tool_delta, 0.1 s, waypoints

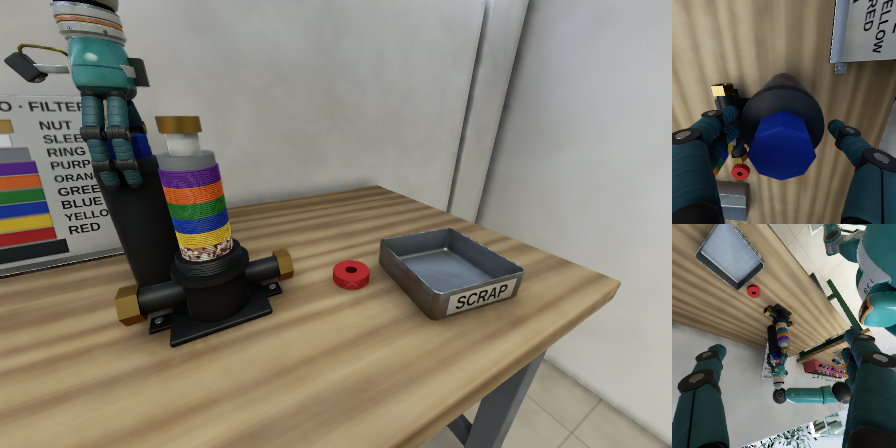R 204 -167 211, -57 82 4, -22 -11 -97, 126, tips 0 -75 146, 12 74 147, -12 74 147. L -285 73 362, 0 100 -1, -38 0 93, 99, tips 0 59 146, 12 -57 147, -12 -57 147. Base. Head -12 24. Camera 253, 0 41 91, 100 0 0

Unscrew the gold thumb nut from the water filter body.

R500500499500499500500 L500500457500500498501t500501500i500500500m500499500 B500500500 E497498
